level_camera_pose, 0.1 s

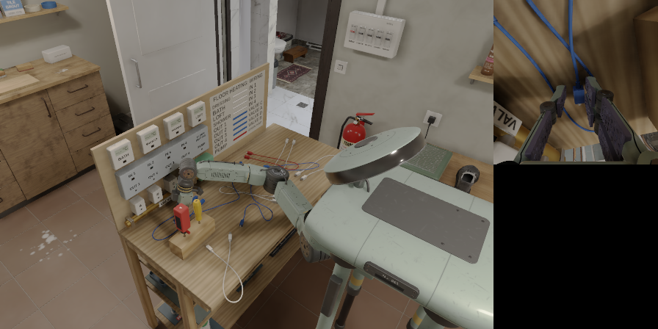R -280 1092 1034, -23 97 -12, 43 0 -90, 27. Base. Camera 1919, 1 62 79, 100 -1 0
R430773508477597488543500410027 B500500500

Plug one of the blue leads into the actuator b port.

R430773508477597487547500412027
